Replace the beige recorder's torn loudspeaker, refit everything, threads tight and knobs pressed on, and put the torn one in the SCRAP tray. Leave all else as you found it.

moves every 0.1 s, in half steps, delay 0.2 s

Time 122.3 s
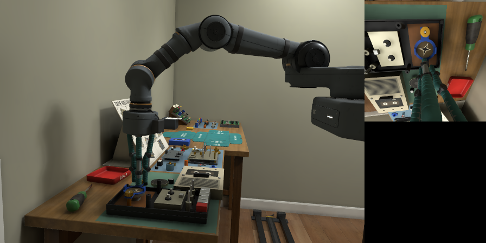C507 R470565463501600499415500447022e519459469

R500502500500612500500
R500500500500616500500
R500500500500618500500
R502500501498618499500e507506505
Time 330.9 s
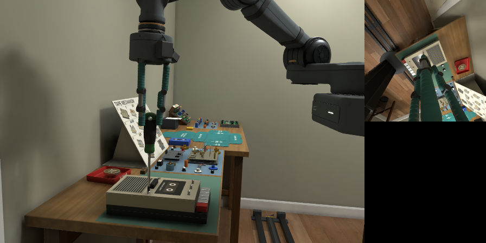C507 R478517432498600499400498500040e533433455

R498504512498618499500e500516506
R501504513498618499500
R504504512498618499500
R507504511498618499500
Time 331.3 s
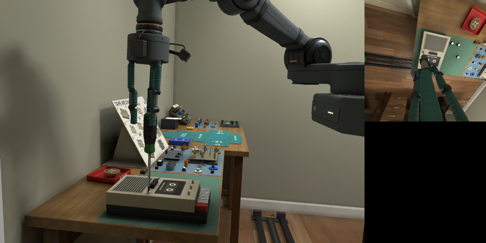C507 R477517435498600500438498578040e533437455

R507504509499616497500e500514504
R510504508499616497500e502516505
R513504505498618499500
R514504503498618499500
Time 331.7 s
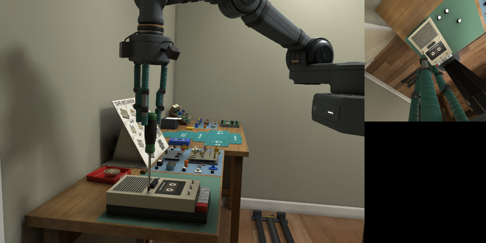C507 R478517437499600502521498598040e533439456

R513504500498618499500e503520503
R511504498499618497500e503524503
R511504493498618499500
R512504491498616499500
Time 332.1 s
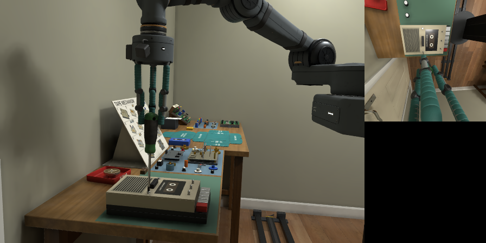C507 R481517438501600502594499534040e535443457

R510504491498616499500
R506504489498618499500
R502504488496618499500
R500504489496608499500
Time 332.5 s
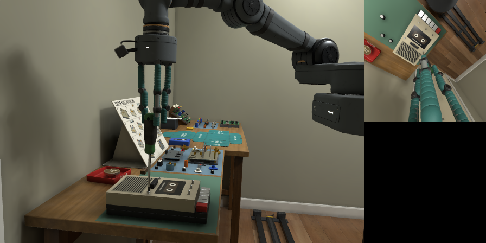C507 R483517437501600501591499459040e536445457

R501504492498568499500
Re496516500
hold
hold
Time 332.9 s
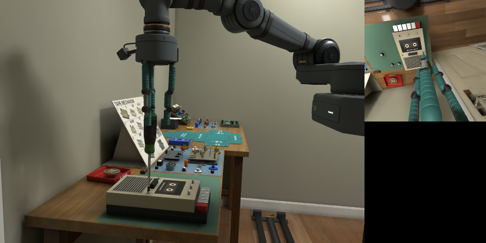C507 R483517434501600499540499408040e536448457

R500494500
R500488500500492500500
R500488506500450500500e499490504
R500494511500406500500
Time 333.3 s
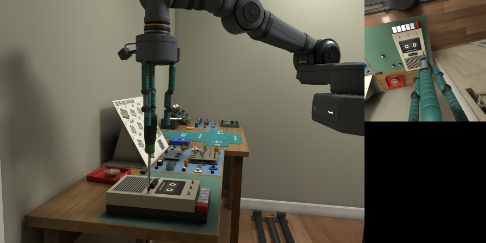C507 R483517434501600499538499408040e536449457

R495498513500388500500
R493500512502384501500
R493500508502384501500
R491500507502384501500e497490501
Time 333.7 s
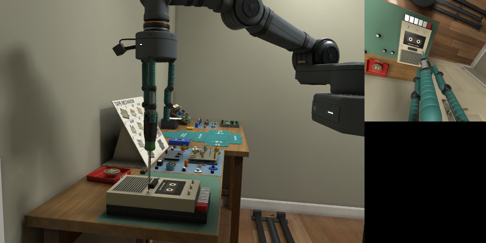C507 R483516436502600499583498444040e536445458

R489498507499384502500
R488500504500384500500
R487500500502384501500
R487500495502384501500
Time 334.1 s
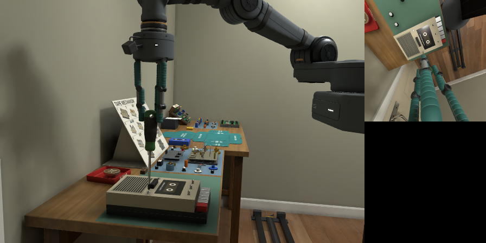C507 R481516438501600501596499530040e535441458

R489498494502384501500e493492495
R491498495500384500500e495496496
R492500493500382500500e496492494
R493500489500382500500e498492495
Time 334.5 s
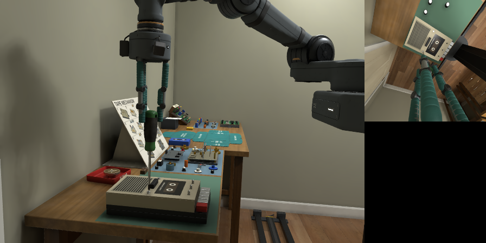C507 R478516437500600502537498593040e533438457

R495496485502384501500
R500498487502384501500
R504500489502384501500
R504500489500384500500
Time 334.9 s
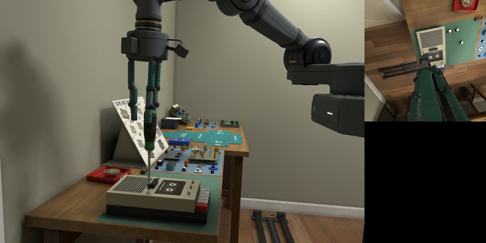C507 R476516435498600501451499587040e533436456

R508500490503384499500e504492495
R509500493503384499500e505494498
R511498493500382500500e506494502
R510498495500390500500
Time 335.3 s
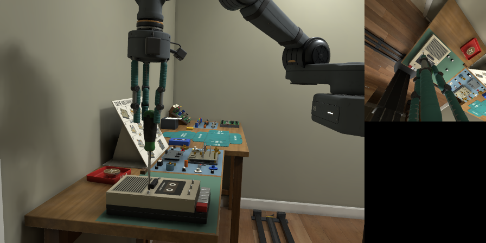C507 R478516433498600500402498517040e533433454

R508500501502432501500
hold
hold
R500500500500500500500
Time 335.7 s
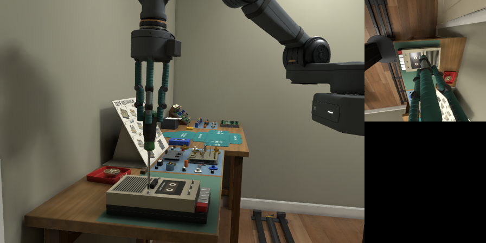C507 R480516432499600498416498446040e534432455

R500500500
R500502500
R501508498
R501514498500508500500
R496510500498548499500
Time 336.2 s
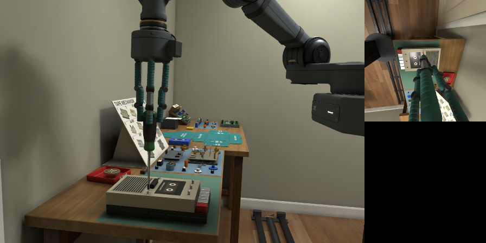C507 R480516432499600499416498445040e534432455

R490504503498592499500
R488504504498614499500
R489504507498618499500e493518502
R492504510498618499500e496520505
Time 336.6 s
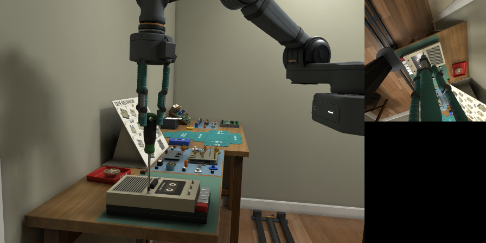C507 R478517432498600499401498489040e533433454

R495504513498618499500e496514505
R498504512498616499500e498512506
R500504513498616499500e499516508
R504504512498618499500
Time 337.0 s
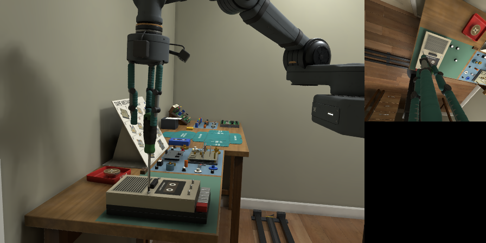C507 R477517435498600500429498571040e532436455

R507504511498618499500
R507504509498616499500
R508504507499616497500
R511504504498618499500e507516505
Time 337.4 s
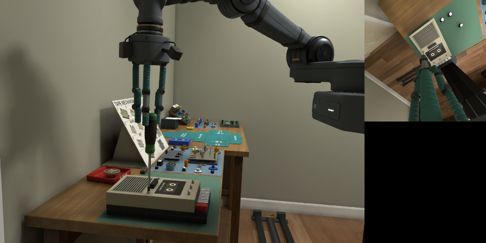C507 R477517437499600501511499599040e533438456

R514504503498618499500e510518508
R515504501498616499500e509518505
R513504499498616499500
R513504494498616499500
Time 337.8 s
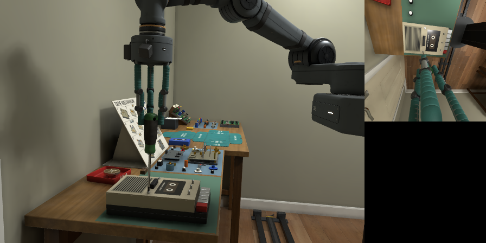C507 R480518438500600501584499554040e534441457

R509504493499616497500
R508504490499618497500
R506504489498618499500
R505504487498616499500
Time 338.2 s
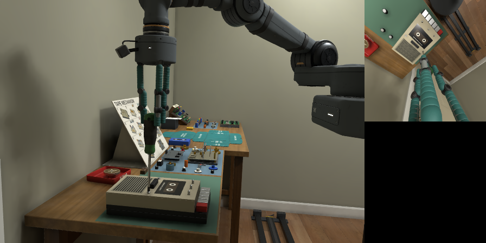C507 R482518437501600500595499469040e536443458

R502504488498608499500
R501504492499568497500
hold
R500502500
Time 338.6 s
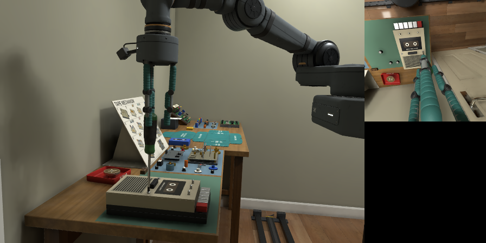C507 R483518434500600500540500408040e537447457

R500502500498500499500
hold
hold
R500494500
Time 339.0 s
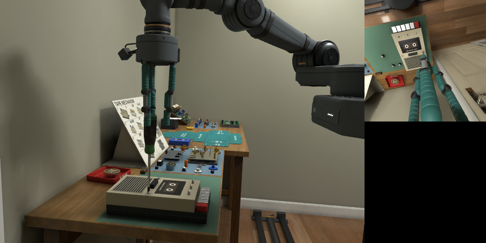C507 R483518434500600499538499407040e537447457

R500488500500490500500
R500488504500450500500
R500494511500406500500
R497498514500388500500
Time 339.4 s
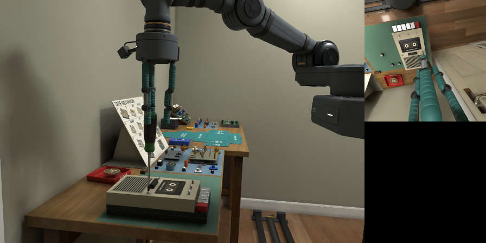C507 R483516434501600499545499411040e537446457

R493500512502384501500
R490500509502384501500e496486500
R491498507502384501500e494492500
R490498505500384500500e490490498
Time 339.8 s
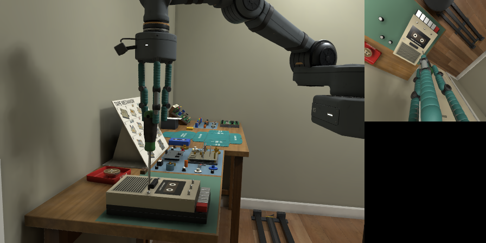C507 R482516437501600500597499475040e536441458

R488498504500384500500e490486498
R487502500502384501500e493492495
R486498497501384503500e493492495
R489500494500384500500
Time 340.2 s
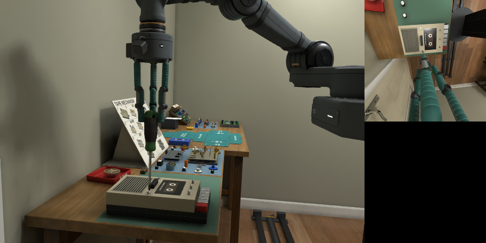C507 R480516438501600501581499559040e534439458

R490500492500382500500
R491502490502382501500
R493498489502384501500
R498498489502384501500e499494491
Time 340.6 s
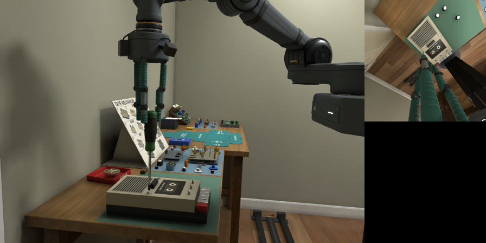C507 R477516437500600501504499600040e532437456

R500498487500384500500e498496493
R504500489501384498500e498492493
R504498489502384501500e504490495
R508500490502384501500
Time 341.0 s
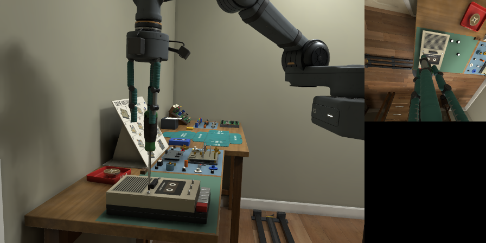C507 R477516434499600500425499566040e532435455

R510500491502382501500
R510500495501382498500
R511500498501392498500
R507500498500434500500
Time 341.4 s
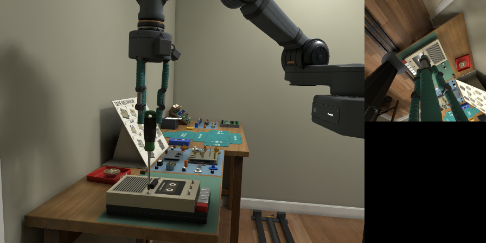C507 R478516432499600500401499483040e533432454

R503498499502478501500
R502498501500496500500
R500500500
R500500500500500500500
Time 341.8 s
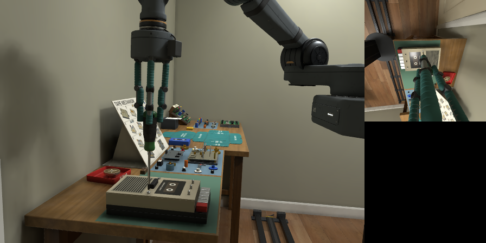C507 R480516432499600500416499445040e534430454

R500500500
R500508500
R500514500500508500500
R495510502500550500500e497516501
